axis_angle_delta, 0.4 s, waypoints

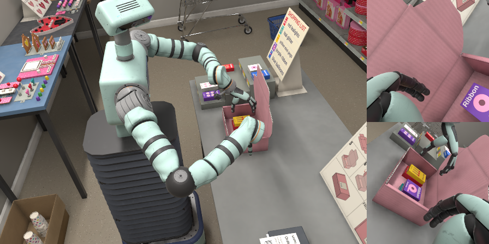R 450 -257 937, 1 3 -100, 39 92 4, 54, tips 12 6 105, 18 72 106, 3 72 106. L 472 -30 934, 3 1 -100, -97 26 -3, 72, tips 13 3 104, 17 -81 106, 3 -81 105. Base. Camera 211 -1153 1832, 0 78 -63, 99 -10 -12

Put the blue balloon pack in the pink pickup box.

right position: 0.0 0.0 0.0; rotation: -0.97 -0.23 -0.06 0.1; gripper: 5.4; thumb: 0.0 0.1 0.0; index: 0.0 0.0 0.0; middle: 0.0 0.0 0.0
left position: 0.3 11.6 2.0; rotation: 0.10 -0.10 -0.99 24.9; gripper: 7.2; thumb: 0.0 0.0 0.0; index: 0.0 0.0 0.0; middle: 0.0 0.0 0.0
base: 0.0 0.0 0.0
